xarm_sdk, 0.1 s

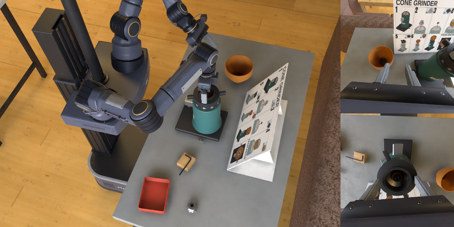R 494 -40 255, 0 0 -100, -5 100 0, 88. L 463 185 256, 68 -12 -72, -17 -98 0, 40. Base. Camera 714 -918 1503, -22 50 -84, 96 28 -9
right.set_servo_cartesian([493.9, -39.6, 254.6, -180.0, -0.1, -177.3])
right.set_gripper_position(680)
left.set_servo_cartesian([463.3, 184.9, 256.4, 179.7, -43.9, -9.8])
left.set_gripper_position(307)
base.move(0.0, 0.0, 0.0)

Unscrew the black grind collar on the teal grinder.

right.set_servo_cartesian([493.3, -39.5, 254.5, -179.9, -0.2, -205.9])
left.set_servo_cartesian([463.4, 185.1, 256.5, 179.7, -43.9, -9.8])
